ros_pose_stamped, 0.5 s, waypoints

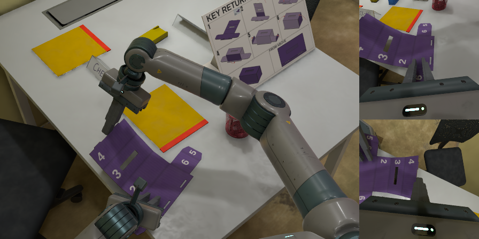R 751 -35 108, 4 43 -90, 89 40 23, 0. L 541 -56 19, 44 -54 -72, -77 -63 0, 18. Camera -63 219 1142, 55 -33 -77, -50 -86 1
right_pose: {position: {x: 0.7507, y: -0.0345, z: 0.1078}, orientation: {x: -0.511, y: -0.830, z: -0.200, w: 0.098}}
right_gripper: {position: 0.0000}
left_pose: {position: {x: 0.5415, y: -0.0558, z: 0.0194}, orientation: {x: 0.837, y: -0.397, z: 0.341, w: 0.160}}
left_gripper: {position: 0.0180}

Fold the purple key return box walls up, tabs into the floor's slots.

right_pose: {position: {x: 0.6925, y: -0.0644, z: 0.1655}, orientation: {x: -0.512, y: -0.832, z: -0.159, w: 0.138}}
right_gripper: {position: 0.0002}
left_pose: {position: {x: 0.5416, y: -0.0554, z: 0.0068}, orientation: {x: 0.843, y: -0.396, z: 0.330, w: 0.155}}
